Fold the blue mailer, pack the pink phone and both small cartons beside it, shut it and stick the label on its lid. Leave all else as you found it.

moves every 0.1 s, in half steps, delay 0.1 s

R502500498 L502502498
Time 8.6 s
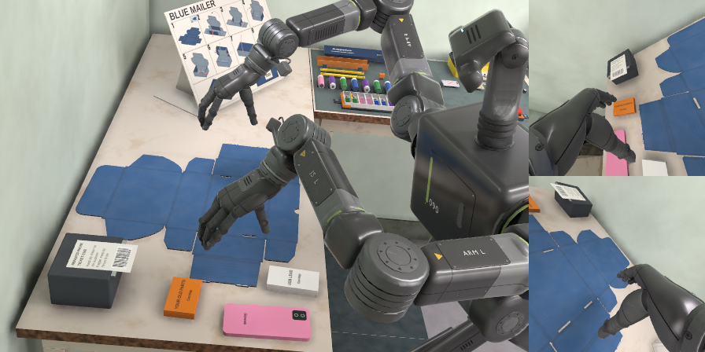C533 R498677585500600500405500470096t515488623i521606624m504606625r487607622l472604602e588618631 L505681488500600500595500530096t515512623i521394624m504394625r487393622l472396602e557645422

hold
R502502496500498502500
R507502493498496502500e505514507
R509504489494494503500e509526513
R512504483491492505500e509532515
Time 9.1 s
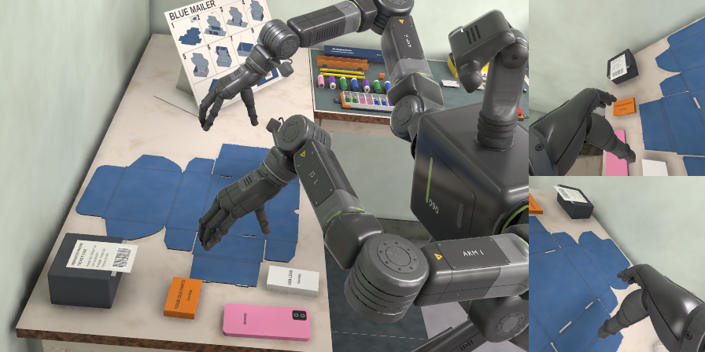C533 R499678584499600499405499468096t515488623i521606624m504606625r487607622l472604602e589619632 L505681488500600500595500530096t515512623i521394624m504394625r487393622l472396602e557645422

R515504475491488505500e510540519
R515504465489484507500e504548519
R514504455489480509500e500554518
R515502447489478511500e496556516 L500500498
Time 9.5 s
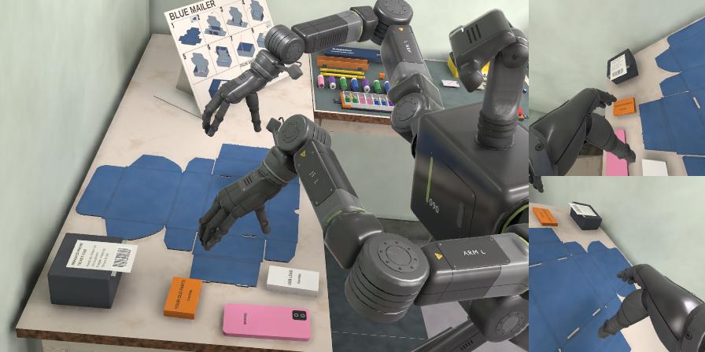C533 R501678578495599491409491459096t515488623i521606624m504606625r487607622l472604602e591627636 L505681488500600500595500530096t515512623i521394624m504394625r487393622l472396602e557645422

R516500441489476511500e491556513
R516494435491474513500e483554508
R519490432490472515500e480548504
R519488434492472515500e478542502
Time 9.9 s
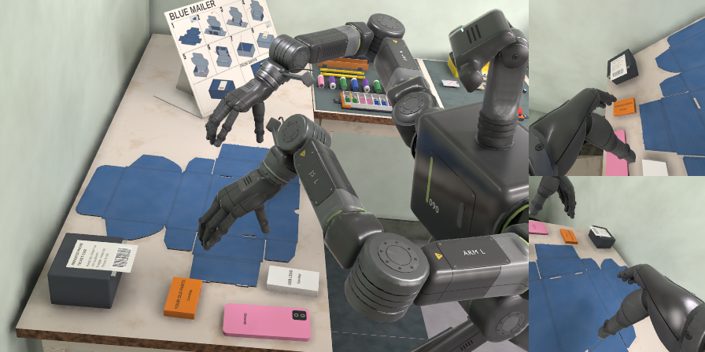C533 R504677565488598482420480444096t515488623i521606624m504606625r487607622l472604602e589639638 L505681488500600500595500530096t515512623i521394624m504394625r487393622l472396602e557645422

R518486436494472516500e472540499
R518486441497474514500e472528497
R517486447497478512500e474524497
R516488455499482510500
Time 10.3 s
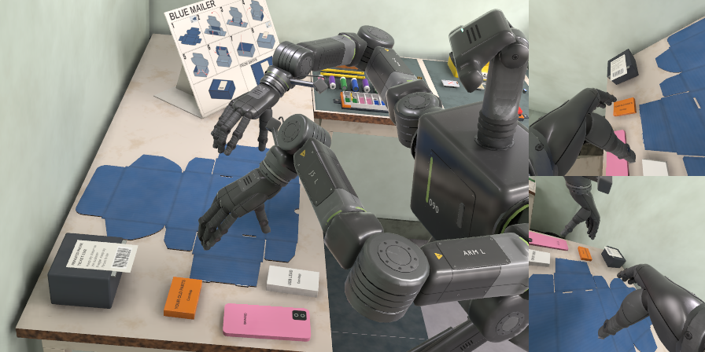C533 R508674552482595475435469430096t515488623i521606624m504606625r487607622l472604602e584647638 L505681488500600500595500530096t515512623i521394624m504394625r487393622l472396602e557644422

R511490467499486508500
R508494481499492506500
R505498490
hold
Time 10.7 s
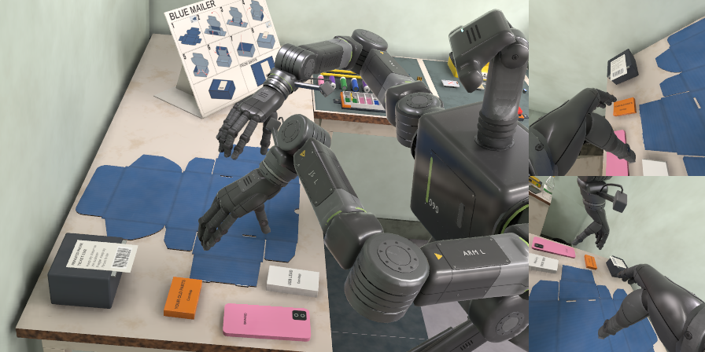C533 R510672546479594473443466425096t515488623i521606624m504606625r487607622l472604602e580649638 L505681488500600500595500530096t515512623i521394624m504394625r487393622l472396602e557645422

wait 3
R502502498
hold
hold
R502500498
B500497498
B500491494
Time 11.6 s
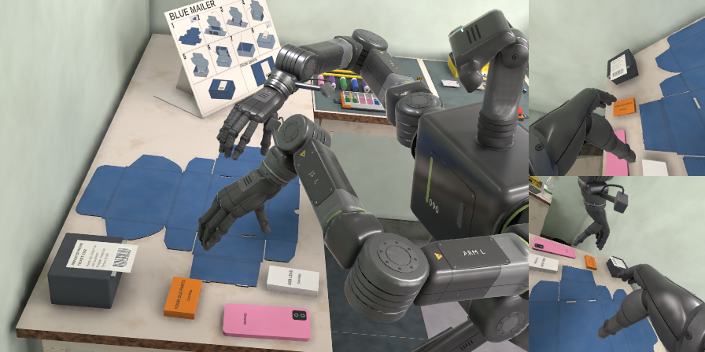C533 R510672545479594473443466425096t515488623i521606624m504606625r487607622l472604602e580649638 L505681488500600500595500530096t515512623i521394624m504394625r487393622l472396602e557645422

R502502500 B499482488
B499473482
B498464477
B498457472
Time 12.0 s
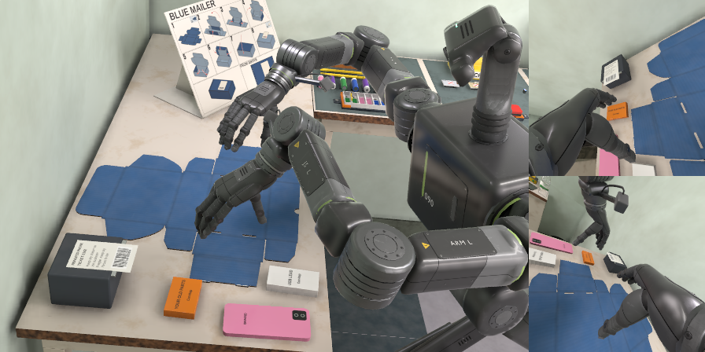C533 R510672556478594474440466427096t515488623i521606624m504606625r487607622l472604602e582649646 L503681498500600500596500527096t515512623i521394624m504394625r487393622l472396602e553645431

B497451468
B497447465
B496444464
B496442463
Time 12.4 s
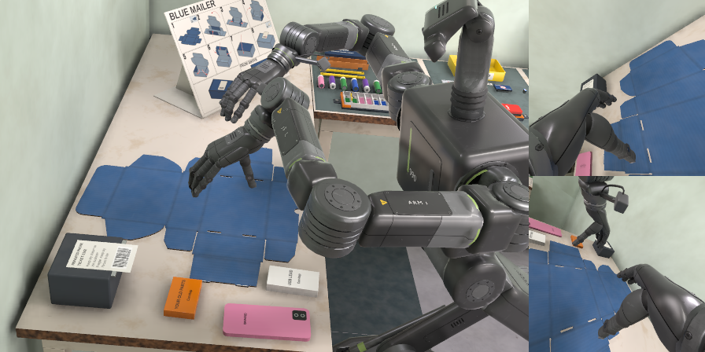C533 R510672588476594476434466433096t515488623i521606624m504606625r487607622l472604602e591649670 L497681531500600500598500518096t515512623i521394624m504394625r487393622l472396602e541645459

B496442462
B496443462
B497446464
B497450467
